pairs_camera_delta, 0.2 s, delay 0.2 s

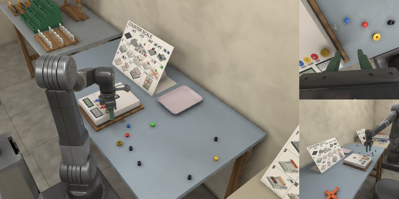R -182 69 1361, 1 75 66, 26 63 -73, 42. Base. Camera 1050, -1 -76 -65

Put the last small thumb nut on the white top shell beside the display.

position x=+29 y=+54 z=-46 rotation rx=-0.5 ry=-25.9 rz=-22.3 | base forward=+0 left=+0 turn_left=+0.0
